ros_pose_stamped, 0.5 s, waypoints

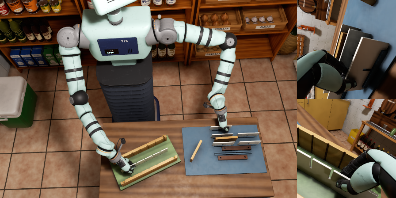R 571 34 71, -16 38 -91, 92 40 0, 2, tips 13 29 104, 18 43 105, 4 45 104. L 374 549 54, 1 45 -89, -100 1 0, 0, tips 13 -32 104, 19 -44 106, 4 -45 105. Base. Camera 910 164 1487, -45 -2 -89, 4 100 -4
right_pose: {position: {x: 0.5707, y: 0.0342, z: 0.0709}, orientation: {x: -0.537, y: -0.816, z: -0.118, w: 0.178}}
right_gripper: {position: 0.0018}
right_thumb: {thumb_x: 0.0128, thumb_y: 0.0295, thumb_z: 0.1041}
right_index: {index_x: 0.0180, index_y: 0.0429, index_z: 0.1054}
right_middle: {middle_x: 0.0037, middle_y: 0.0450, middle_z: 0.1045}
left_pose: {position: {x: 0.3744, y: 0.5494, z: 0.0537}, orientation: {x: -0.683, y: 0.692, z: 0.163, w: 0.167}}
left_gripper: {position: 0.0000}
left_thumb: {thumb_x: 0.0131, thumb_y: -0.0320, thumb_z: 0.1045}
left_index: {index_x: 0.0186, index_y: -0.0438, index_z: 0.1060}
left_middle: {middle_x: 0.0037, middle_y: -0.0452, middle_z: 0.1049}
base: {forward: 0.0000, left: 0.0000, turn_left: 0.000}

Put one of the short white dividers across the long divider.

right_pose: {position: {x: 0.5706, y: 0.0344, z: 0.0710}, orientation: {x: -0.536, y: -0.816, z: -0.119, w: 0.178}}
right_gripper: {position: 0.0000}
right_thumb: {thumb_x: 0.0139, thumb_y: 0.0374, thumb_z: 0.1016}
right_index: {index_x: 0.0168, index_y: 0.0366, index_z: 0.1028}
right_middle: {middle_x: 0.0037, middle_y: 0.0433, middle_z: 0.1041}
left_pose: {position: {x: 0.3742, y: 0.5494, z: 0.0773}, orientation: {x: -0.683, y: 0.692, z: 0.163, w: 0.167}}
left_thumb: {thumb_x: 0.0138, thumb_y: -0.0408, thumb_z: 0.1017}
left_index: {index_x: 0.0175, index_y: -0.0365, index_z: 0.1034}
left_middle: {middle_x: 0.0037, middle_y: -0.0427, middle_z: 0.1041}
base: {forward: 0.0000, left: 0.0001, turn_left: 0.000}
